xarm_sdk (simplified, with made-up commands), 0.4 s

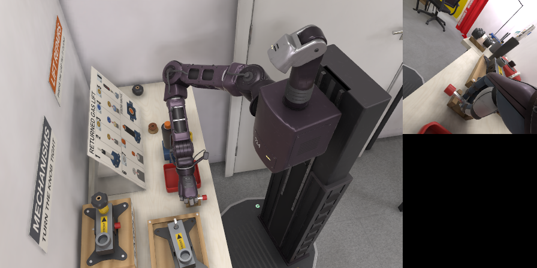R 316 -89 30, 0 0 -100, 26 97 0, 7, tips 13 28 105, 20 47 106, 5 47 106, -9 34 55, -18 33 50. Base. Camera 541 494 1190, -25 -57 -78, -91 42 -1
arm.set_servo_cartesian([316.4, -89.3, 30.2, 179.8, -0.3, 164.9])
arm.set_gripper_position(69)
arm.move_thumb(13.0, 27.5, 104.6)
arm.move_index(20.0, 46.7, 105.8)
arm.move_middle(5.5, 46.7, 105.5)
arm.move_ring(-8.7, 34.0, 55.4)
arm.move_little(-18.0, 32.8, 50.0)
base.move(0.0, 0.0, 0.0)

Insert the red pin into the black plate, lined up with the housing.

arm.set_servo_cartesian([316.2, -89.4, 39.7, 179.8, -0.2, 164.9])
arm.set_gripper_position(0)
arm.move_thumb(15.0, 49.6, 95.5)
arm.move_index(18.0, 36.7, 101.8)
arm.move_middle(4.5, 35.7, 100.5)
arm.move_ring(-8.7, 33.9, 51.3)
arm.move_little(-17.0, 33.8, 46.5)
base.move(-0.1, -0.1, 0.0)
